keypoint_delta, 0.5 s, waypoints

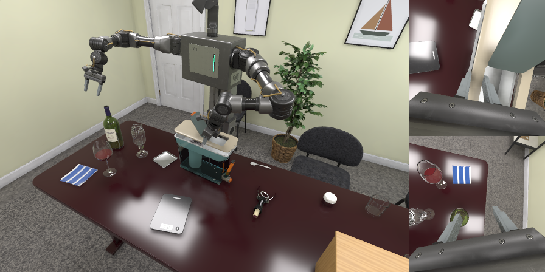R -692 532 1225, -33 89 -31, -94 -29 17, 70. L 19 674 915, -28 93 25, 52 -7 85, 26. Base. Camera 1722, 1 57 82, 100 -2 0

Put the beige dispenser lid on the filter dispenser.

R500500500 L497519494486502478513498522 B500500500
